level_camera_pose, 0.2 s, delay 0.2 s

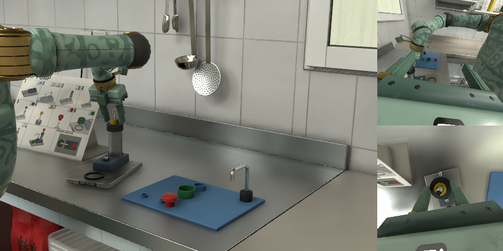R -237 373 1599, 14 93 33, 92 0 -38, 46. L -494 196 1589, 80 7 -60, -61 12 -79, 110. Base. Camera 546, 0 24 97, 100 -1 0
R441593650514593533592500462046 L376549647580507440439512421110 B500500500

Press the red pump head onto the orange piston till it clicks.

R440591649514593533592500461054
